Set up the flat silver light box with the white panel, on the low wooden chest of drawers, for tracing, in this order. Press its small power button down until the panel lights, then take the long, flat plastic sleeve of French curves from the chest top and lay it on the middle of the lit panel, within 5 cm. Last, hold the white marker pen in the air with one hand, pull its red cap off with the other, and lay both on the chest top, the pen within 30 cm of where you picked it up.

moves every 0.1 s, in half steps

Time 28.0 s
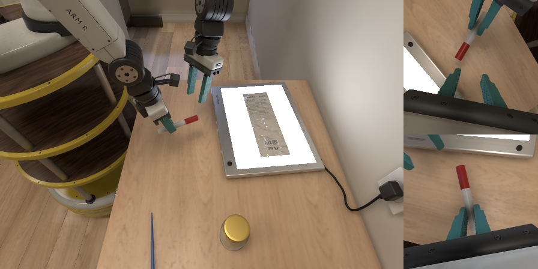C554 R475640359523597511545500411016e420496343 L494628380481597482431500572044e480515462

R487486502501464498500 L474502477
R487488502501466498500 L477502482
R487490502500470500500 L480502485
R491492501500476500500 L485500489e504508493
R493494502502484501500 L490500492
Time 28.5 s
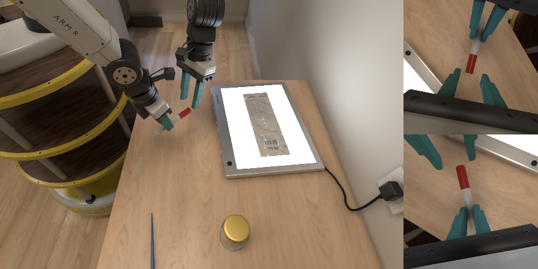C554 R472637359519597517568500427016e416496332 L489629376481597482431500572044e481514458

L493500496
R498498499500498500500
hold
hold
L490510492
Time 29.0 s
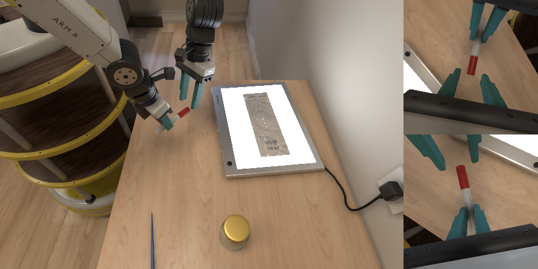C554 R472637359518597518570500428016e415497330 L489629375481597482431500572044e481515458

L480522483
L479524482
L484522486499500497500
L488520492
L491518495
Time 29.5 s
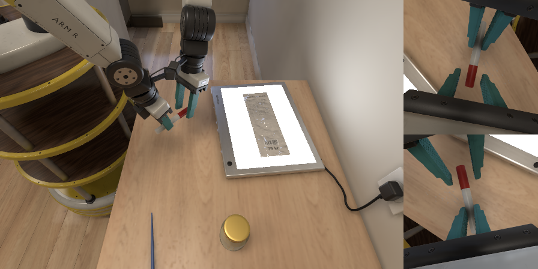C554 R472637359518597518570500428016e415497330 L485636371482597482431501572044e484517453

L494510498
hold
L498498499
L498498499500500500460
L498498499500500500460
L498498499500500500460
L497498501500500500464
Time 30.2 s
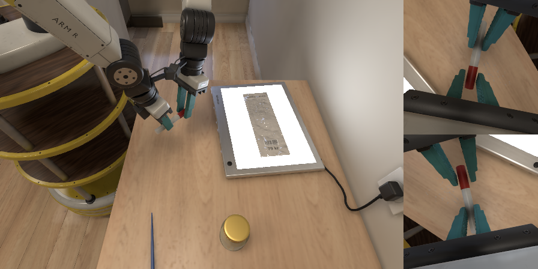C554 R472637359519597518569500428016e415497330 L484637371481597482431500572019e484518453

hold
L498498499
hold
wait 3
L503498505
L508498509
